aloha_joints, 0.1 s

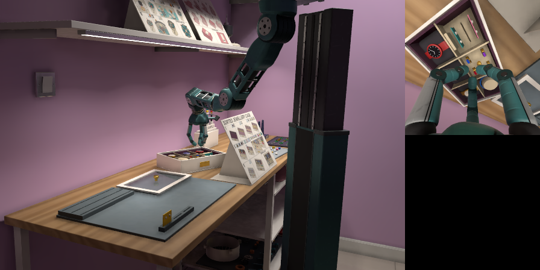R joints 73 34 62 -34 -72 -122, 177 -519 122, -2 -1 -100, 61 80 -2, 18, tips 0 -17 152, 15 9 153, -15 9 152. Torso joints 772. Base. Camera 780 1248 489, -33 -93 -17, -94 33 2
[1.268, 0.586, 1.083, -0.601, -1.261, -2.123, 0.12, 0.000, -0.017, 0.152, 0.015, 0.009, 0.153, -0.015, 0.009, 0.152, 0.772, 0.000, 0.000, 0.000]

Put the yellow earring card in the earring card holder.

[1.157, 0.587, 1.081, -0.625, -1.309, -2.051, 0.12, 0.000, -0.017, 0.152, 0.015, 0.008, 0.153, -0.015, 0.008, 0.152, 0.772, 0.000, 0.000, 0.000]
